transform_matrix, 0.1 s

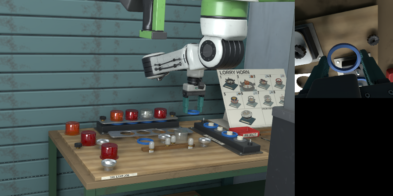R 862 -235 89, 1 0 -100, 0 -100 0, 65. Base. Camera -745 737 511, 89 -41 -20, -41 -91 5
matrix: 1.000 -0.003 0.010 0.862 -0.003 -1.000 -0.003 -0.235 0.010 0.003 -1.000 0.089; gripper: 0.065
base: 0.000 0.000 0.000

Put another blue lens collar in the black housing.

matrix: 1.000 -0.003 0.003 0.807 -0.003 -1.000 -0.002 -0.242 0.003 0.002 -1.000 0.093; gripper: 0.059
